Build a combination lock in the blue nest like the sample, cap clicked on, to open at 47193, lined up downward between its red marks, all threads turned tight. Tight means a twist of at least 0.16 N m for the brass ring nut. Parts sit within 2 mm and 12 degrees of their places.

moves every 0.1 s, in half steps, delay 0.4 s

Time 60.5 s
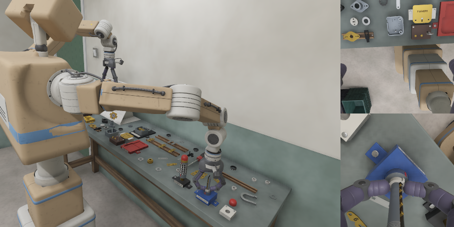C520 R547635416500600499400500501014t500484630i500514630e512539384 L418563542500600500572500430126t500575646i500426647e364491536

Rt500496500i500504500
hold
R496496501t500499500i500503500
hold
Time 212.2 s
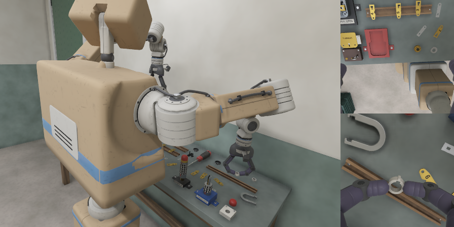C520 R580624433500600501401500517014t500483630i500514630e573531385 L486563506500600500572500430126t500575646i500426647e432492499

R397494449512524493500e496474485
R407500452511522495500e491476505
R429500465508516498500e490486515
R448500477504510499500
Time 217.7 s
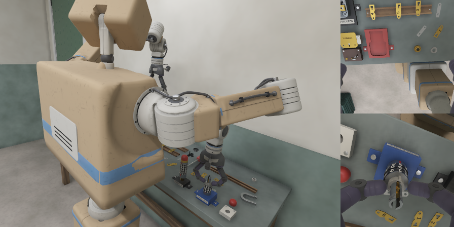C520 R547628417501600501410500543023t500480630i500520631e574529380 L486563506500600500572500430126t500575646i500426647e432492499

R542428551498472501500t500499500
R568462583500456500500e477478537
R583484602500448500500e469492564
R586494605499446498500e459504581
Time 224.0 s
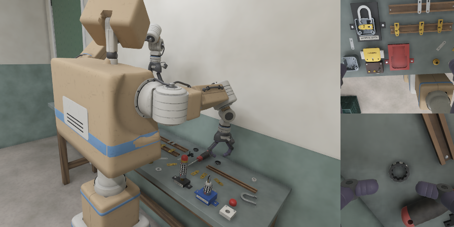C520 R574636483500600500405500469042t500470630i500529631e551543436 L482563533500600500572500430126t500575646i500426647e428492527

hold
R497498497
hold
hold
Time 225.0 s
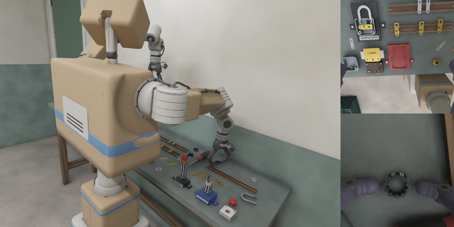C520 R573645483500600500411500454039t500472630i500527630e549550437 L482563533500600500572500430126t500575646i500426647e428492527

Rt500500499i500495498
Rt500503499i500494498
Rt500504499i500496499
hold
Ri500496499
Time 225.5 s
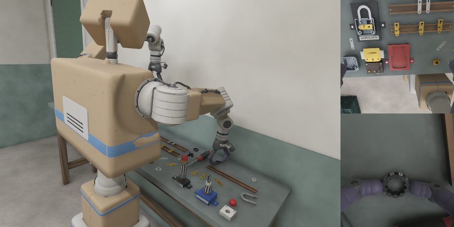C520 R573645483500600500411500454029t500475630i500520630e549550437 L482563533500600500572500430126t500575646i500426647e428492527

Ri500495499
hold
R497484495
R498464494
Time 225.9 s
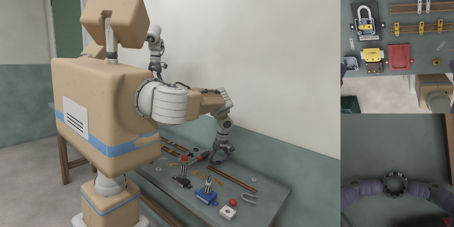C520 R573645483500600500411500454026t500476629i500519630e549550437 L482563533500600500572500430126t500575646i500426647e428492527

R498438494
R497416495
R496404493e510446489
R495400491
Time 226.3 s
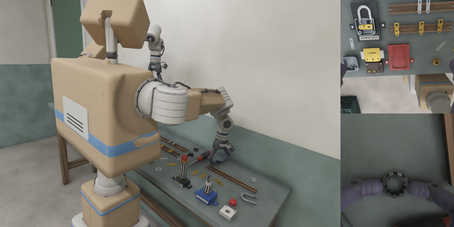C520 R573644483500600500411500454026t500476629i500519630e549549437 L482563533500600500572500430126t500575646i500426647e428492527

R493404473498504501500
R489412445498506501500
R487432412498510501500e552438414
R484466386499514502500e555456396
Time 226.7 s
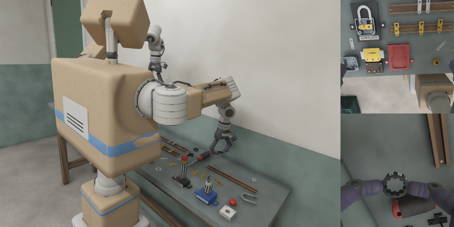C520 R574628483501600501411501454026t500476629i500519630e554537434 L482563533500600500572500430126t500575646i500426647e428492527

R480488371499516502500e553478387
R479498365499516502500e545492382
R478500363499516502500e533498384
R477502365499518502500e519490385
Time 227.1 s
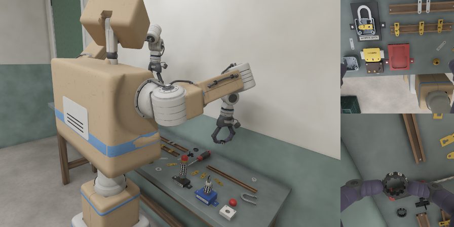C520 R572610473501600501409502458026t500476629i500519630e562523421 L482563533500600500572500430126t500575646i500426647e428492527

R479502373497516503500
R480500385497514503500
R483500405498512501500
R487500435498508501500
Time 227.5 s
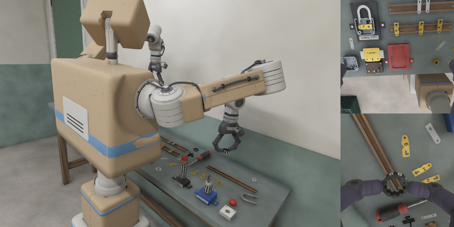C520 R568609445501600501405501469026t500476629i500519630e572519395 L482563533500600500572500430126t500575646i500426647e428492527

R490500461496506501500
hold
hold
hold
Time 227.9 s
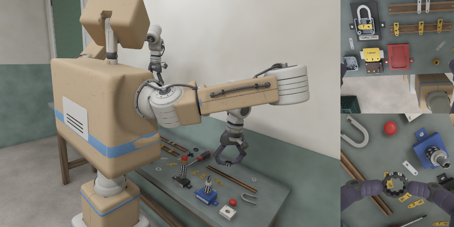C520 R565609422501600502402501479026t500476629i500519630e573520372 L482563533500600500572500430126t500575646i500426647e428492527

hold
hold
hold
R497498503
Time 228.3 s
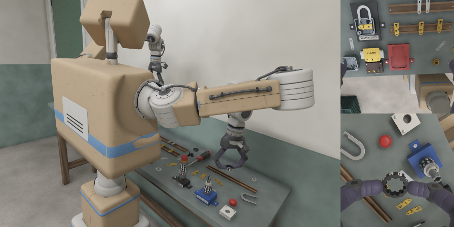C520 R564609417501600500402501481026t500476629i500519630e572521368 L482563533500600500572500430126t500575646i500426647e428492527

hold
hold
hold
B499501500
B493507500
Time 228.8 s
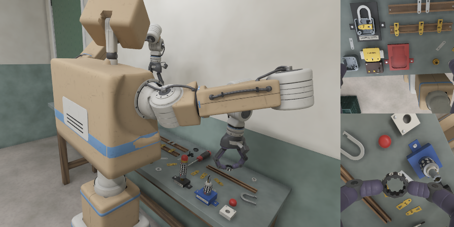C520 R564610417500600500402500481026t500476629i500519630e573521368 L482563533500600500572500430126t500575646i500426647e428492527

B483516500
B475524500
B474526500
B479521500
B489510500
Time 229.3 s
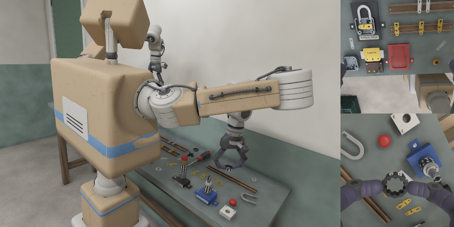C520 R563610417500600500402500481026t500476629i500519630e571521369 L482563533499600500572500430126t500575646i500426647e427492527

R510504499501500502500
hold
hold
hold
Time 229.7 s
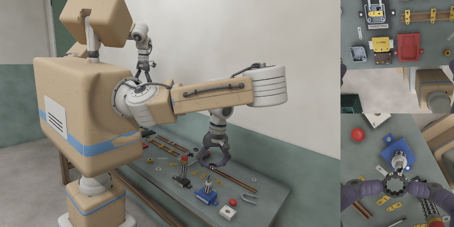C520 R546609417501600500402501481026t500476629i500519630e557521368 L465562533501600500572499430126t500575646i500426647e412492527

hold
hold
hold
hold
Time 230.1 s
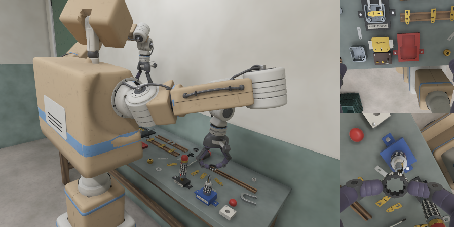C520 R548610417500600500402500481026t500476629i500519630e556521368 L467563533499600500572500430126t500575646i500426647e412492526

hold
hold
R496498499
R496502499t500503500i500494497
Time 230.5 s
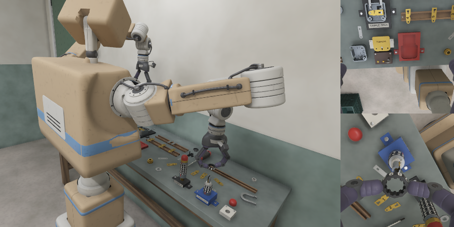C520 R547609417500600500402500481026t500476629i500519630e556521368 L466563533500600500572500430126t500575646i500426647e412492526

R496502499
hold
hold
hold
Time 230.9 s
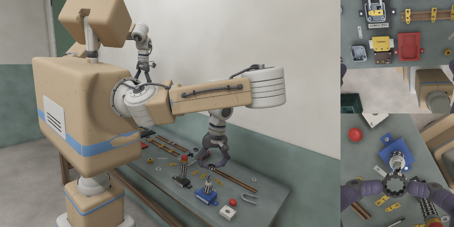C520 R547610417500600500402500481026t500476629i500519630e556522368 L466563532500600500572500430126t500575646i500426647e412492526

hold
hold
hold
R498518499494500502500
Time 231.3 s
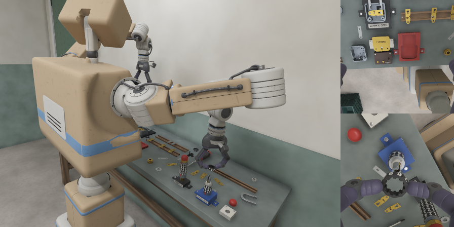C520 R547610417500600500402500481026t500475631i500518630e556522368 L466563532500600500572500430126t500575646i500426647e412492526

R498540501489500505500
R497552503485500506500t500504498i500496498
R497552503485502506500
R498542501489502505500
R498530499493500504500
R496514499
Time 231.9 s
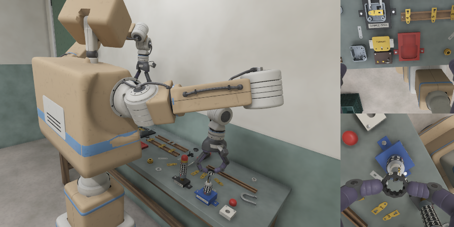C520 R547616416498600494402497481026t500475631i500518630e557523372 L466563532500600500572500430126t500575646i500426647e412492526

R496504499
R496498499
R495496497
R495496497
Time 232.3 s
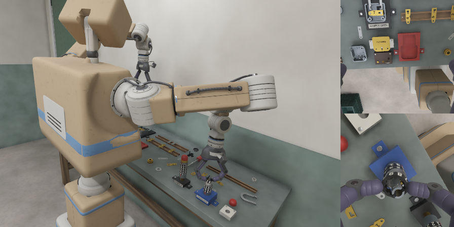C520 R547625417494599487402491482026t500476630i500518630e559528380 L466563533500600500572500430126t500575646i500426647e412492526

R495498497
R495500497
hold
R498502499
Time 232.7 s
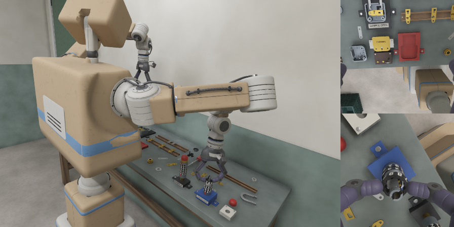C520 R547625416494599487402492482026t500476630i500518630e559529381 L466563533500600500572500430126t500575646i500426647e412492526

R498502501
hold
hold
hold
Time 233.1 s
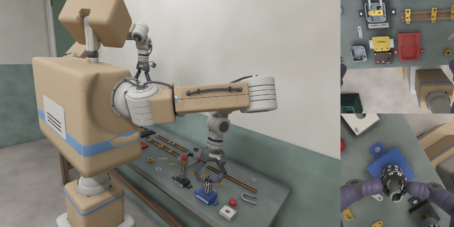C520 R546626416494599487402492482026t500476630i500518630e559529380 L466563533500600500572500430126t500575646i500426647e412492526

R498500499511498487500
R498502499519498478500
R498502499516498483500
Ri500496499
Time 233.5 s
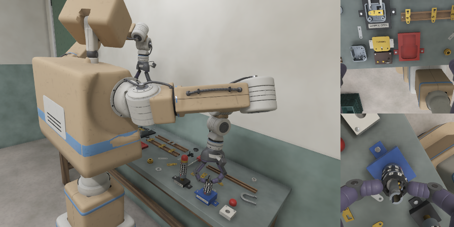C520 R547626416494599487402492482026t500476630i500518630e559529381 L466563533500600500572500430126t500575646i500426647e412492526

R498500501
hold
hold
hold
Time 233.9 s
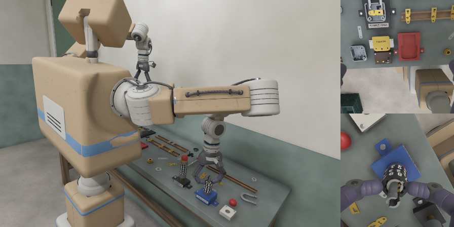C520 R547627416505600497402504481026t500476630i500518630e559530376 L466563532500600500572500430126t500575646i500426647e412492526

hold
Rt500502499i500497499
Rt500501500i500499500
Rt500499500i500501500
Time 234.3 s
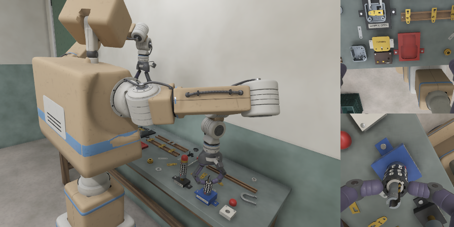C520 R547628416505600497402504481026t500476630i500519630e559531376 L466563533500600500572500430126t500575646i500426647e412492526

Rt500496500i500503500
Rt500496500i500504500
Ri500503500
Rt500501500i500503500
Rt500502500
Ri500502500
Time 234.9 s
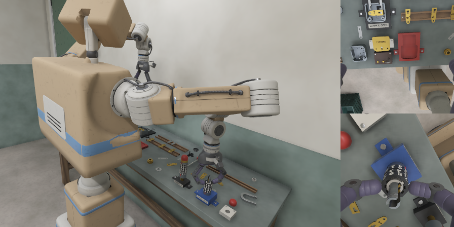C520 R547628416505600497402504481031t500473630i500521630e559531376 L466563533500600500572500430126t500575646i500426647e412492526

Rt500501500
Rt500501500
hold
hold
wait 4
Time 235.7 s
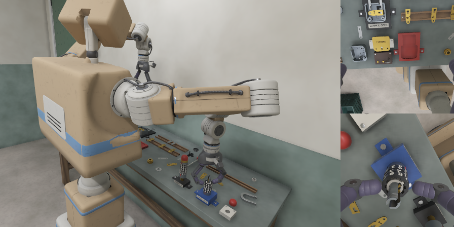C520 R547628416505600497402504481034t500474630i500525631e559531376 L466563533500600500572500430126t500575646i500426647e412492526

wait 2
R498474499e496480501
R496450499
R489424505
R479414516
R451430542
R422462566501500502500
R402482582501500504500e480468621
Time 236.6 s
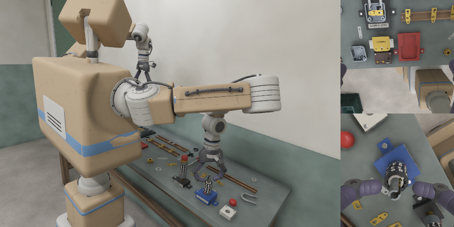C520 R547623416505600497402504480034t500474630i500525631e558527375 L466563533500600500572500430126t500575646i500426647e412492526

R397492587502500506500e468476629
R397496586
R395498586503500505500
R397502586
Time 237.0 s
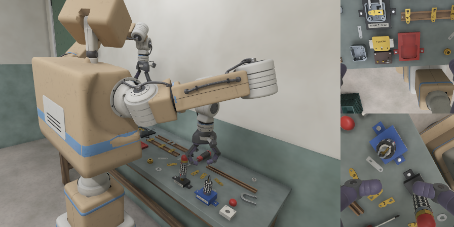C520 R538609424505600497402504481034t500474630i500525631e556518384 L466563532500600500572500430126t500575646i500426647e412492526

R402510582503500505500
R417536568
R439566549e457550573
R466584528
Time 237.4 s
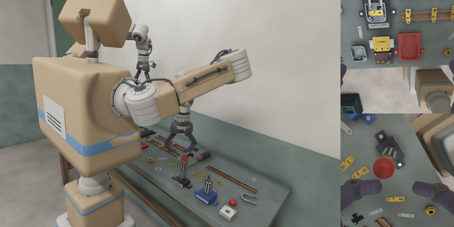C520 R516609443503600498402502481034t500474630i500525631e548514411 L466563533500600500572500430126t500575646i500426647e412492526

R488586509
R500572500
R501552498
R501524496
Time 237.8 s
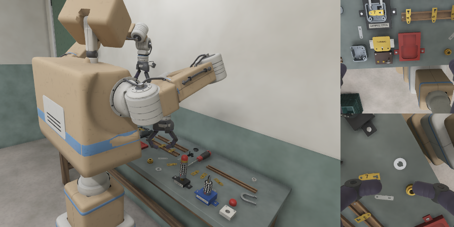C520 R499617458500600498402500481034t500474630i500525631e536521431 L466563533500600500572500430126t500575646i500426647e412492526

hold
hold
R499498498
hold
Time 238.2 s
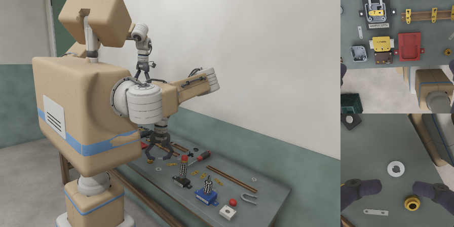C520 R497632459500600499402500481034t500474630i500525631e534532436 L466563533500600500572500430126t500575646i500426647e412492526

hold
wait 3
R501498498
hold
hold
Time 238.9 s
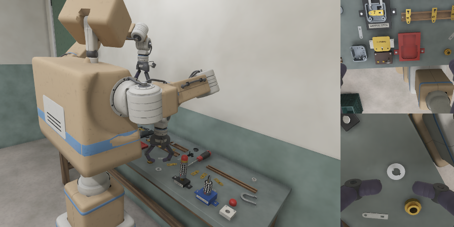C520 R497633459500600499402500481034t500474630i500525631e534534436 L466563533500600500572500430126t500575646i500426647e412492526

hold
R498518499t500501500
R498538501
R499544502502500501500
R498538501
R499530498
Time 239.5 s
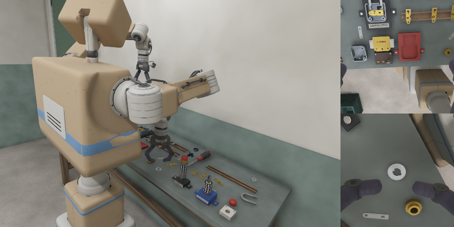C520 R497633459500600499402500481034t500474630i500525631e534534436 L466563533500600500572500430126t500575646i500426647e412492526

R499518498
R499506498
hold
hold
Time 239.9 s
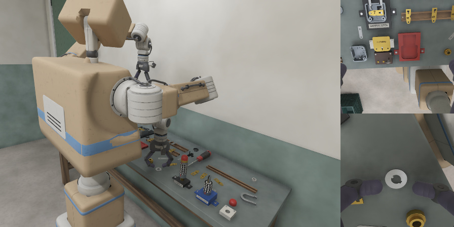C520 R497642460499600500402499481033t500475630i500525631e534541437 L466563533500600500572500430126t500575646i500426647e412492526

Rt500504500i500495500
hold
hold
Rt500502500i500496500
Rt500502500
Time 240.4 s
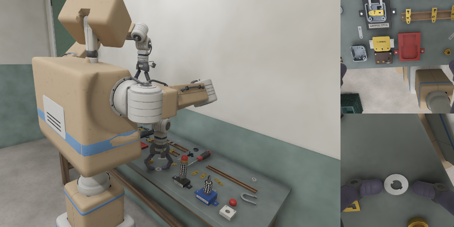C520 R497645460500600500402500481033t500475630i500525630e534543437 L466563533500600500572500430126t500575646i500426647e412492526

Rt500498500i500499500
Rt500500499i500497499
Rt500501499i500495498
Rt500503499i500495498
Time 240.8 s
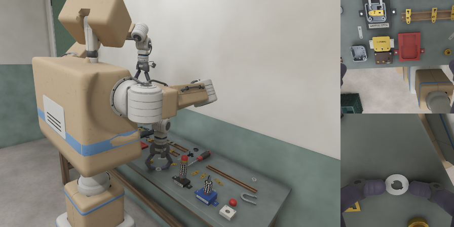C520 R497645460500600500402500481024t500479630i500520630e534543437 L466563533500600500572500430126t500575646i500426647e412492526

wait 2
R499474498
R499448498e501456498 Le508502498
R499422498
R499404496
R499396496
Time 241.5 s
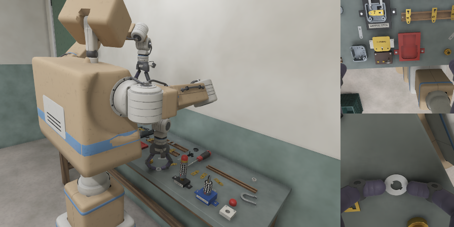C520 R497645460500600500402500481023t500479629i500518630e534543437 L466563533500600500572500430126t500575646i500426647e412492526

R499396496
R506394492498496501500
R516398483498488501500
R542414462500470500500e527434431
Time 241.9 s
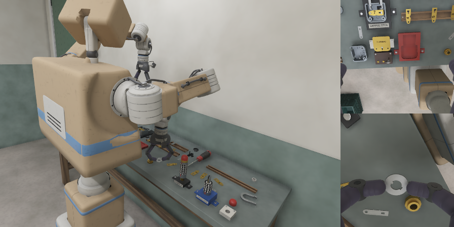C520 R497630460500600501402500481023t500479630i500518630e535531435 L466563533500600500572500430126t500575646i500426647e412492526

R568436438499452498500
R589464421498440499500
R600486409498432501500
R603498406498428501500
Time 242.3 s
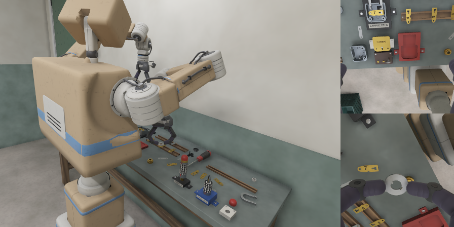C520 R499608458500600501403500477023t500479630i500518630e537515427 L466563533500600500572500430126t500575646i500426647e412492526

R605500406499428498500
R603498406499428498500e522510366
R598502410499430498500e506510376
R585518424499440498500e505528403
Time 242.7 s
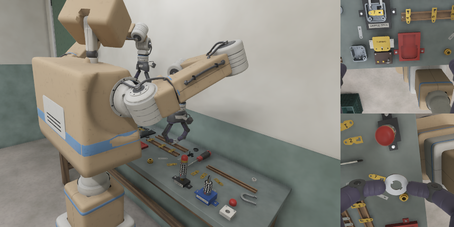C520 R516599444500600501420500440022t500479630i500518630e548509405 L466563533500600500572500430126t500575646i500426647e412492526

R567538441498454499500e507540440
R540548464497472497500
R511542489
R498524499
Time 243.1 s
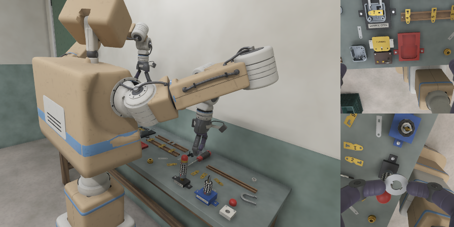C520 R538600424499600501461501408022t500479630i500518630e554512375 L466563532500600500572500430126t500575646i500426647e412492526

hold
R498498499
hold
hold
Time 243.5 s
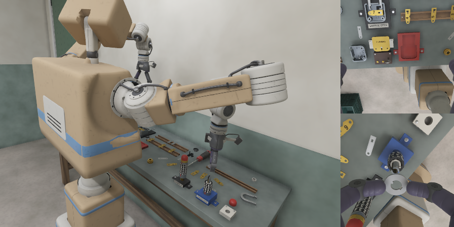C520 R548609416499600500483500402022t500479630i500518630e555520367 L466563532500600500572500430126t500575646i500426647e412492526

hold
hold
hold
hold
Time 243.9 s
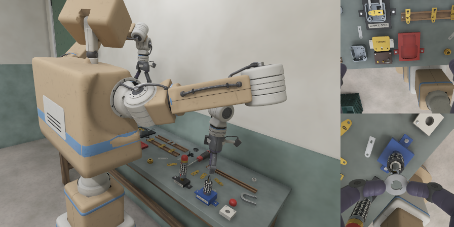C520 R548610416500600500482500402022t500479630i500518630e556520367 L466563532500600500572500430126t500575646i500426647e412492526

R495496503
hold
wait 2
R498516499500498500500
R498534499
